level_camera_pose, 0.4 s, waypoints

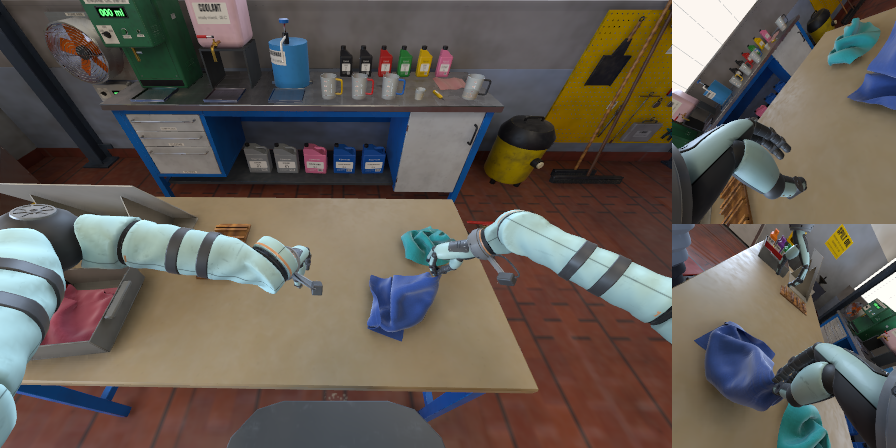R 249 528 343, 1 100 0, -91 1 42, 0, tips 12 39 103, 18 45 105, 3 43 104. L -79 514 326, 0 100 0, -17 0 -99, 36, tips 13 -15 105, 18 -63 105, 3 -64 105. Base. Head 0 45. Camera 1505, 0 72 69, 100 0 0
R562632336501600500409501542000t500500500i500500500m500500500 L480628331500600500483500401036t500500500i500500500m500500500 B500500500 E500500

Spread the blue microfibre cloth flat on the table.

Rt506530481i498479488m501491495 L493632335500600500479500402035t500499500
